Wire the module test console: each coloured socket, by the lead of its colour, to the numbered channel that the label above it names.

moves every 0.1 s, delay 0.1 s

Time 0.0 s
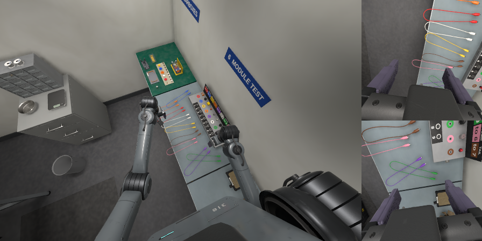C569 R560693286500600500592500538094e581644198 L465688323500600500592500538094e460636233 E477569

hold
B500500498
B498501493
B497502487
B495503480
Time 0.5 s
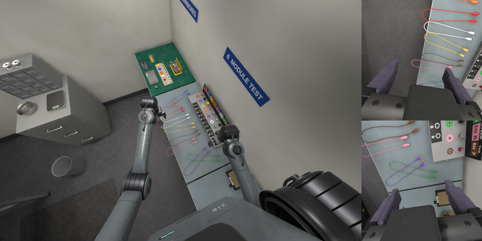C569 R560693286500600500592500538094e581644199 L465688323500600500592500538094e460636233 E477569

B494505473
B492506466
B491506460
B490507454
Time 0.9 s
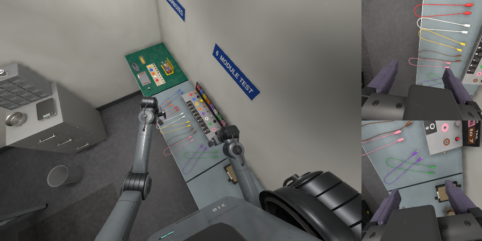C569 R560693286500600500592500538094e581644198 L465688323500600500592500538094e460636233 E477569

B489509449
B487510444
B486510439
B486510434
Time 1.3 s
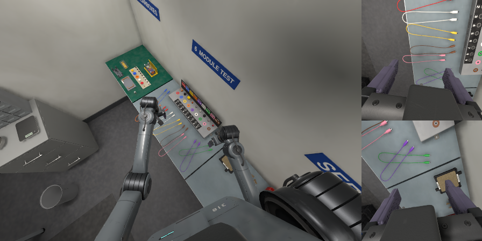C569 R560693286500600500592500538094e581644201 L465688323500600500592500538094e459636232 E477569

B485512430
B484513427
B483513424
B483513421
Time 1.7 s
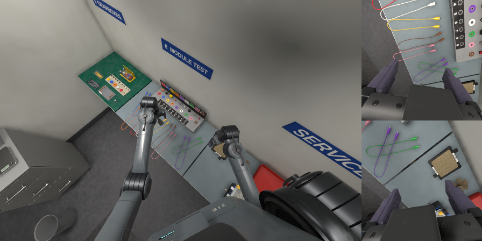C569 R560693286500600500592500538094e581644201 L465688323500600500592500538094e459636232 E477569

B483513419
B482514418
B482514417
B482515417
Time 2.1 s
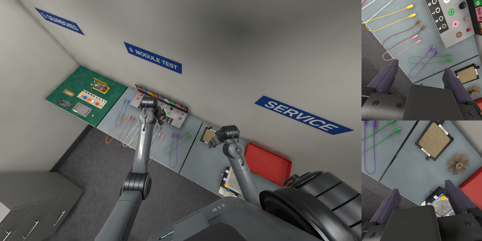C569 R560693286500600500592500538094e581644198 L465688323500600500592500538094e460636233 E477569

B482514417
B482514418
B482514419
B483514420
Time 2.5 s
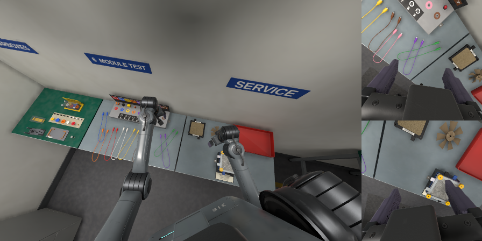C569 R560693286500600500592500538094e581644198 L465688323500600500592500538094e460636233 E477569

B483513423
B484512426
B485512430
B486511434
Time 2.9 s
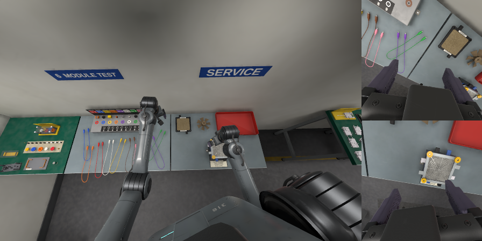C569 R560693286500600500592500538094e581644201 L465688323500600500592500538094e459636232 E477569

B486510438
B487509443
B488509448
B490508454
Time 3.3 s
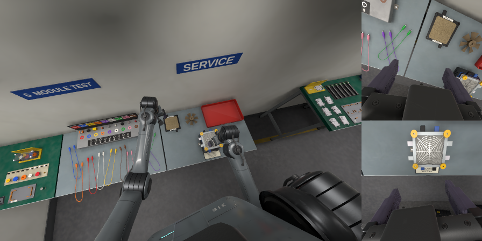C569 R560693286500600500592500538094e581644200 L465688323500600500592500538094e459636232 E477569

B491506459
B492505465
B494504472
B495504479
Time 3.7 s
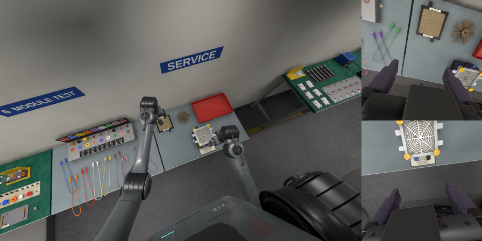C569 R560693286500600500592500538094e581644198 L465688323500600500592500538094e460636233 E477569

B497503485
B498501492
hold
hold
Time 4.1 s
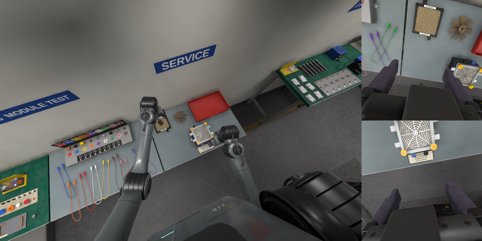C569 R560693286500600500592500538094e581644198 L465688323500600500592500538094e460636233 E477569

hold
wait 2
E506499
E524495
E553490
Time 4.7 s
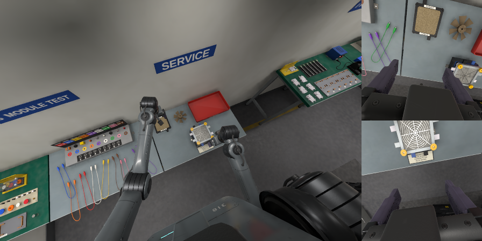C569 R561693285500600500593500537094e581644197 L466688324500600500593500537094e460636233 E478569

E586484
E616478
E638474
E649471
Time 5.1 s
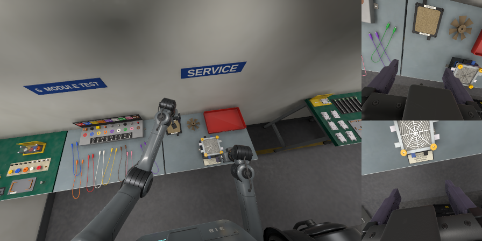C565 R576694259500600500600500500094e561646170 L501689330500600500600500500094e462637248 E500564

E650471
E640473
E619477
E589483
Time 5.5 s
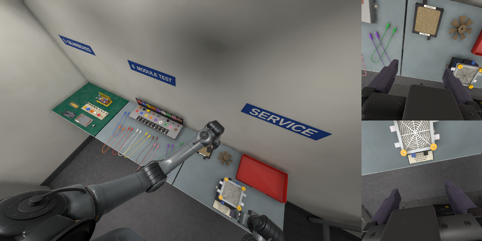C558 R576696208500600500580500440094e512648145 L559691310500600500580500440094e479639267 E536557

E554490
hold
hold
hold
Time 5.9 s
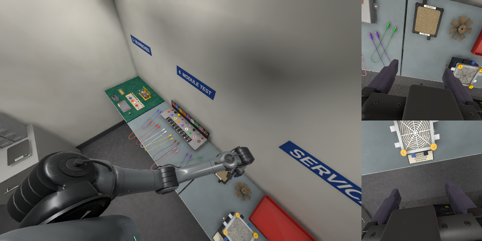C555 R568697190500600500563500423094e491649145 L576692293500600500563500423094e488640271 E550555

hold
hold
hold
R505498502501501498500 L500500500500500500460
R512494504502502496500 L500500500500500500460
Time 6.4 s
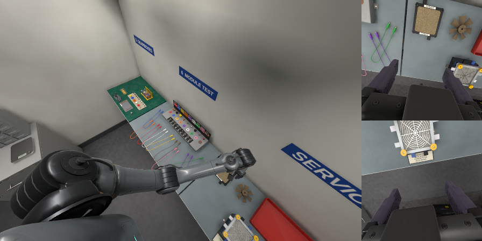C555 R570697191502600501562500422094e490649145 L576692293500600500563500422094e488640271 E550555

R523489506504503494500 L500500500500500500460
R532484509506504491500 L500500500500500500460
R539479511507506488500 L500500500500500500460
R543475510507507487500 L500500500500500500462
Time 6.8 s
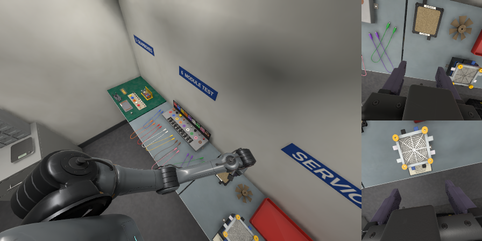C555 R582690194514599508557498418094e494651150 L576692293500600500563500422048e488640271 E550555

R544471508507507486500
R543470507507506486500
R542468505507507486500
R541466504508507486500
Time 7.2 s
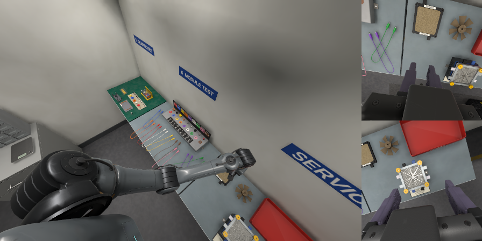C555 R604675197538591516546496411094e502654156 L576692293500600500563500422024e488640271 E550555

R539464502507507485500
R537464500507508486500
R536462497507508486500
R534461496507508486500
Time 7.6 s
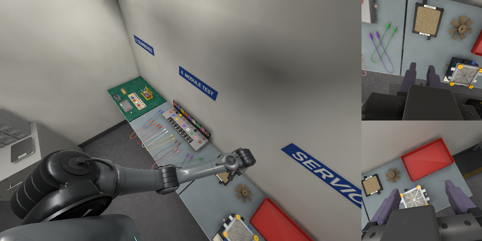C555 R618661197556580520537497407094e509655163 L576692293500600500563500422024e488640271 E550555

R529464494506507487500
R525468493505507489500
R517477496504505492500
R510486496502503495500
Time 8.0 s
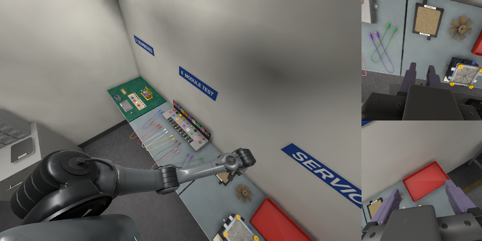C555 R629646194571568519527500404094e515655165 L576692292500600500563500422024e488640271 E550555

R503494499
hold
hold
hold
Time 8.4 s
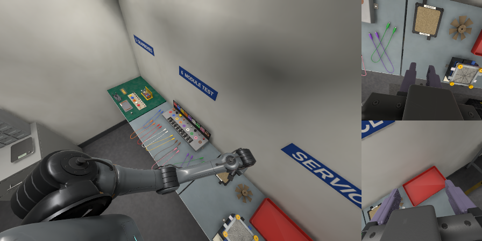C555 R630645194572567519526500403094e516656163 L576692293500600500563500422024e488640271 E550555

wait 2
L499501503500499499500
L497505511501498498500
L493511522502497495500
L488516533502495492500
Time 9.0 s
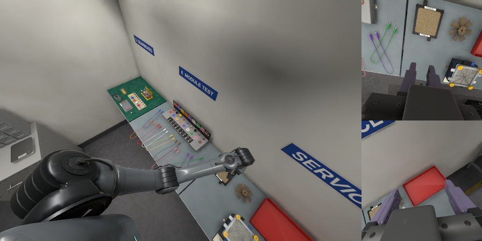C555 R630645194572567519526500403094e516656164 L575694297504600501565498424024e485642273 E550555

L481519545504493490500
L475520557506491488500e465515512
L466518567508490486500e457516514
L457513576511490484500e449516514
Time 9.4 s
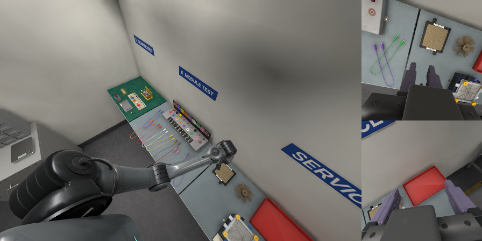C555 R630645194572567519526500403094e516656164 L564702322521597511573492433024e471648277 E550555

L447504582514491483500e443513513
L437493586516492483500e437509513
L427483584518494484500e432504514
L420475576518497486500e428498513
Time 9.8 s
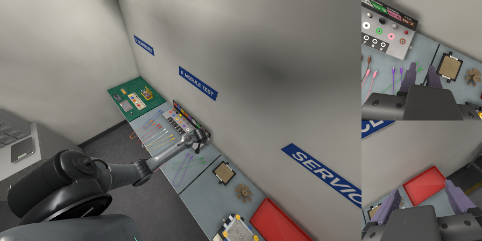C555 R630645194572567519526500403094e516656164 L542701354539586533578488439024e444652283 E550555

L415469564517499490500e427490513
L416465551514501493500e428483513
L422461538512504496500e431476513
L432457527510506498500e437470514
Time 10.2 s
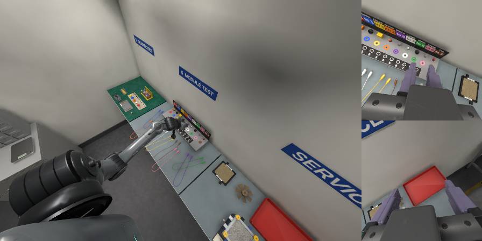C555 R630645194572567519526500403094e516656164 L501685382551568552576492435024e412645289 E550555

L445453517508509499500e443465514
R501500500 L458452507506512500500e451462515
L470454498503513501500e459460516
L480458491501513502500e466460516
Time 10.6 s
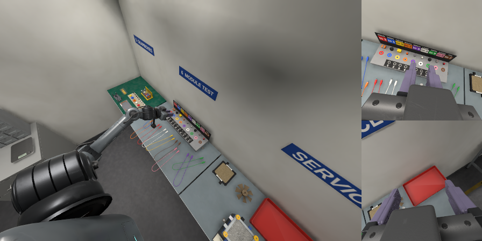C555 R630645194572567519526500403094e516656164 L482664386560564549564499423024e390629296 E550555

L488464486500513503500e474462516
L494470483499513504500e480466515
L497476483498512504500e486470514
L499482484497510504500e491475512
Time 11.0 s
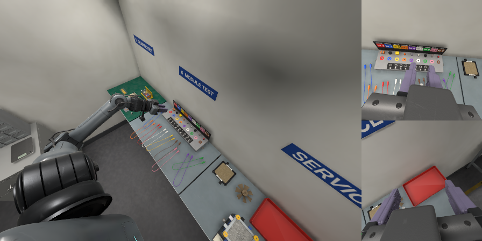C555 R630645194572567519526500403094e516656164 L478650379565567536548501412024e381613302 E550555

L500487486498507503500e494481509
L501492490499505502500e496487506
L500496494499503501500
hold
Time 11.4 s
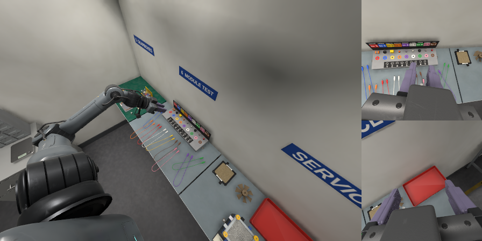C555 R630645194572567519526500403094e516656164 L478646374565570529541500409024e379607305 E550555

hold
hold
R500501500 L500501501
R500504500e498503503 L500504500e500503501
R500508500e498508503 L500508500e500507501
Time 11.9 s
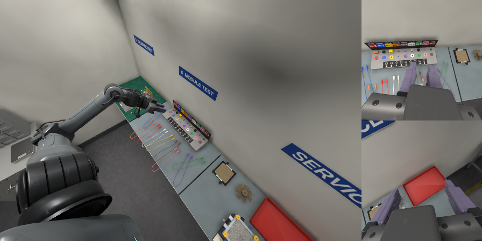C555 R630646194572567519526500403094e516656164 L478646374565570529541500409024e379608305 E550555

R500512500e500513501 L500512500e500512501
R500515500e500517500 L500516500e500516501
R500519500e500520500 L500519500e500520501
R500522499e499521501 L500522500e501522500
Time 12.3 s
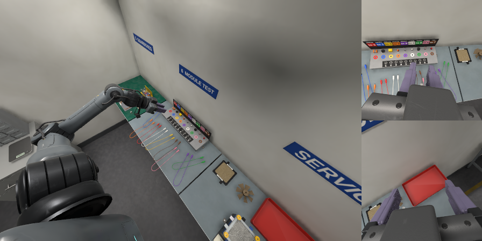C555 R630646194572567519526500403094e515656164 L478646374565570529541500409024e379607305 E550555

R500525500e496520505 L500525500e501522499
R500524500e496519504 L500524500e500521500
R500521500e498520501 L500521500e500520500
R500520500e500520499 L500520500e500520501
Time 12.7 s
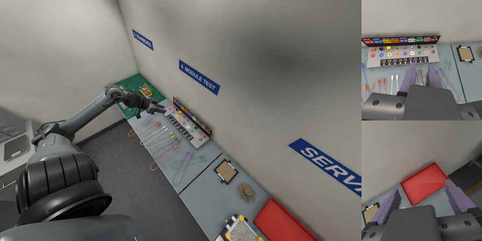C555 R630647194572567519526500403094e514655166 L478647374565570529541500409024e379608305 E550555

R500520500e500520500 L500520500e500520501
R500520500e499520500 L499520500e500520500
R500519500e500520499 L500520500e500519501
R500520500e500520501 L500521499e500520501
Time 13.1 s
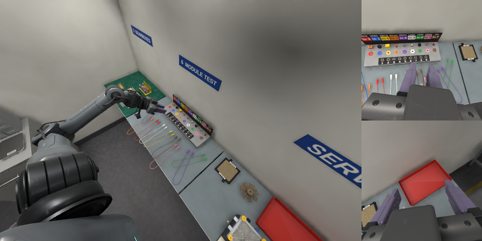C555 R630647194572567519526500403094e514655166 L478648374565570529541500409024e379608305 E550555

R500520501e500520501 L500520500e500520501
R500519500e500520499 L500518500e500520501
R500518500e501520498 L500518500e500519501
R500519500e500520499 L500519500e500519501
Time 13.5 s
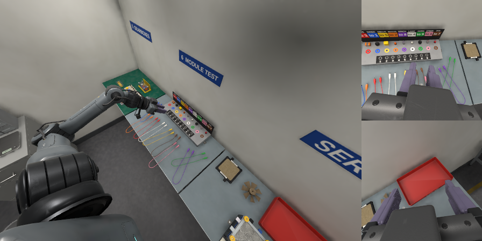C555 R630647194572567519526500403094e514655166 L478648374565570529541500409024e379608305 E550555

R500521500e499520501 L500520500e501520501
R500521499e499520501 L500520500e501521501
R500519500e500520500 L500520500e500520501
R500518500e501520499 L500519500e500519501
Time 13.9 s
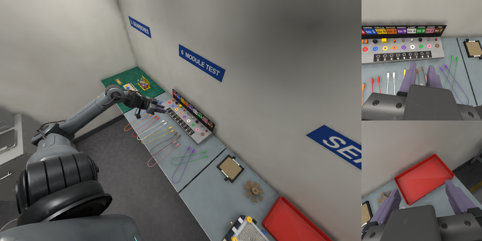C555 R630647194572567519526500403094e514655166 L478648374565570529541500409024e379608305 E550555

R500520500e500520500 L500520500e500520501
R500520500e500520500 L500520500e500520501
R500520500e500520500 L500520500e500520500
R500520500e499520500 L500520500e500520500
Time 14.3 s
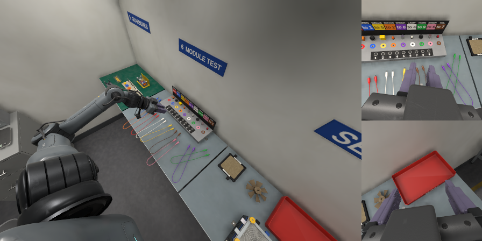C555 R630647194572567519526500403094e514655166 L478648374565570529541500409024e379608305 E550555

R500519500e500520499 L500519500e500520501
R500520500e500520500 L500520500e500520501
R500520500e500520501 L500520500e500520501
R500520501e500520501 L499520500e500520500
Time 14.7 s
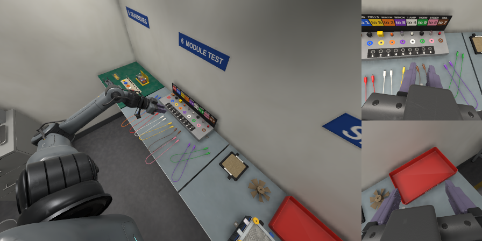C555 R630647194572567519526500403094e514657166 L478648374565570529541500409024e379609305 E550555

R500519500e500520500 L499519500e500520500
R500520500e500520499 L500520499e500520501
R500520500e500520499 L501520500e501520501
R500519500e499520500 L500520500e501520501
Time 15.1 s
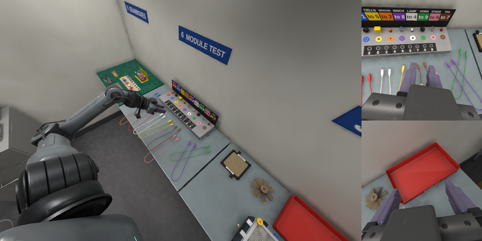C555 R630647194572567519526500403094e514657166 L478648374565570529541500409024e379609305 E550555

R500517500e501520498 L500517500e500519501
R500514500e505520495 L500514500e500518502
R500510500e504516496 L500510500e500513502
R500506500e501508499 L500506500e500507501
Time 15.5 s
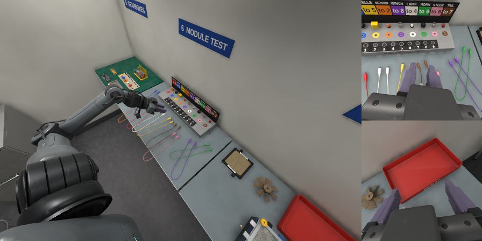C555 R630645194572567519526500403094e516656164 L478646374565570529541500409024e379607305 E550555

Re500502501 L500502500e500502501
Le501500501
hold
hold
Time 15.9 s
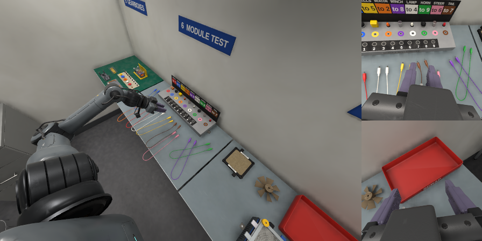C555 R630645194572567519526500403094e516656164 L478646374565570529541500409024e379607305 E550555

L501504498503503502500
L503508497508506504500
L506514494516512506500
L508518491524518509500
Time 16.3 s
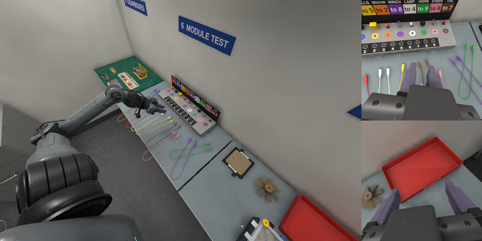C555 R630645194572567519526500403094e516656164 L479649373564570531531514406024e378608304 E550555

L508519491528521512500
L507518491530522514500
L506517492531523516500
L506517492531523517500e495496495
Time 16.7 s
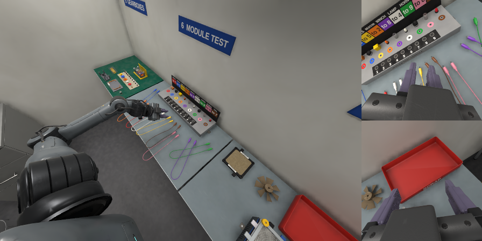C555 R630645194572567519526500403094e516656164 L483657369562567541493557418024e376609300 E550555

L507516492531523517500e496495497
L506516493530522518500
L506516493530522519500
L506516493530521520500
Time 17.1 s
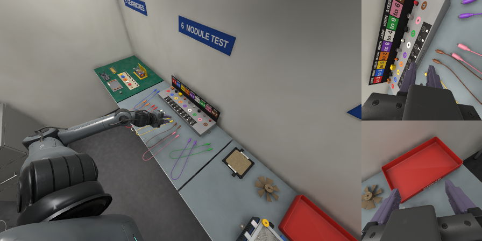C555 R630646194572567519526500403094e516656164 L485664365560562550452578460024e375607299 E550555

L505516493530520521500
L505516494529520522500
L505517495529520524500
L506517496529520524500
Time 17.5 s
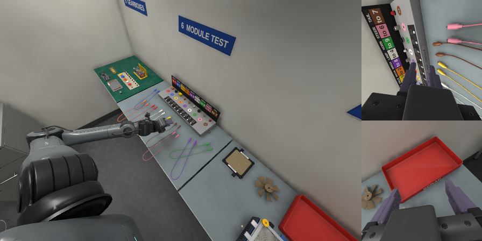C555 R630646194572567519526500403094e516656164 L488672363557557559423563512024e377608302 E550555

L506518496528519525500
L506520496528517525500
L506521497526516524500
L506522498522514522500
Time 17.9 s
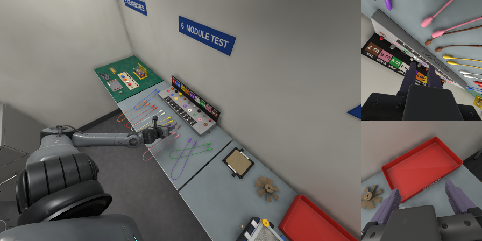C555 R630646194572567519526500403094e516656164 L490680361553552567417519552024e382614304 E550555

L505520501514509515500
L504516502506504506500
L502509502
hold
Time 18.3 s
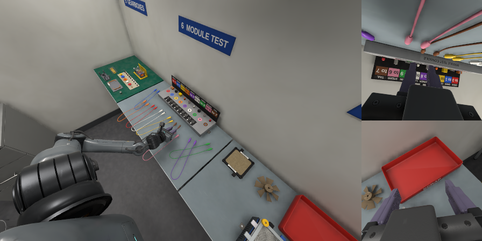C555 R630646194572567519526500403094e516656164 L492687361552549569420501560024e386621302 E550555

L500500500500500501500
L500500499
hold
L500501500
